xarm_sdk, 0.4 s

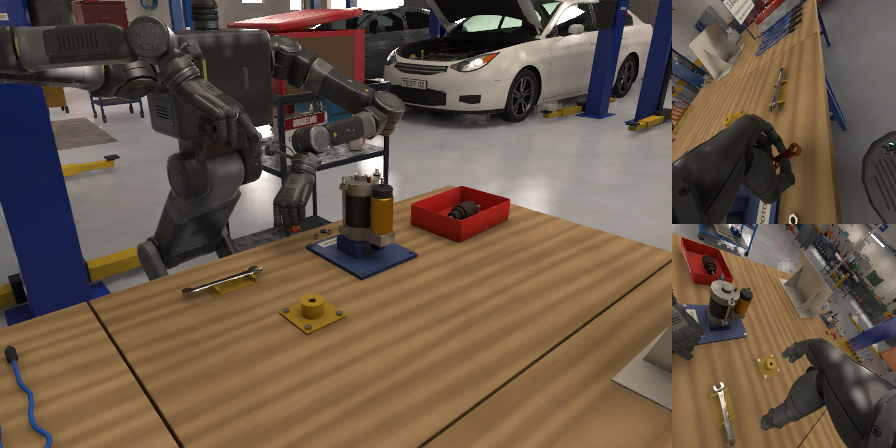R 402 -246 1082, 0 0 -100, 87 50 0, 92, tips 15 -7 124, 24 100 125, 6 100 125, -10 40 66, -22 39 59. L 317 -42 843, 0 0 -100, -35 94 -1, 2, tips 18 -34 106, 18 -57 108, 6 -44 64, -10 -42 57, -22 -42 52. Base. Camera 1147 -740 1312, -64 66 -39, 72 69 -2
right.set_servo_cartesian([402.2, -246.1, 1082.1, 179.9, -0.1, 120.1])
right.set_gripper_position(815)
right.move_thumb(15.4, -7.1, 124.4)
right.move_index(23.8, 100.0, 125.4)
right.move_middle(6.4, 100.0, 125.3)
right.move_ring(-10.1, 40.1, 65.7)
right.move_little(-21.7, 38.7, 59.5)
left.set_servo_cartesian([317.3, -42.3, 843.1, -179.7, 0.1, -159.6])
left.set_gripper_position(15)
left.move_thumb(17.7, -34.2, 106.0)
left.move_index(18.4, -57.3, 107.9)
left.move_middle(6.5, -44.5, 63.9)
left.move_ring(-10.3, -42.1, 57.2)
left.move_little(-21.8, -41.5, 52.0)
base.move(0.0, 0.0, 0.0)

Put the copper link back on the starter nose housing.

right.set_servo_cartesian([402.3, -246.1, 1082.0, 179.9, -0.1, 120.1])
right.move_thumb(15.5, -7.4, 124.5)
right.move_index(23.7, 100.0, 125.4)
right.move_middle(6.3, 100.2, 125.3)
right.move_ring(-10.2, 40.3, 65.4)
right.move_little(-21.5, 38.7, 59.5)
left.set_servo_cartesian([317.8, -42.9, 947.6, -180.1, 0.0, -168.1])
left.set_gripper_position(0)
left.move_thumb(18.2, -37.2, 104.3)
left.move_index(19.4, -53.9, 106.4)
left.move_middle(6.5, -44.6, 63.9)
left.move_ring(-10.6, -42.5, 57.1)
left.move_little(-21.4, -41.6, 51.8)
base.move(-0.1, 0.0, 0.0)
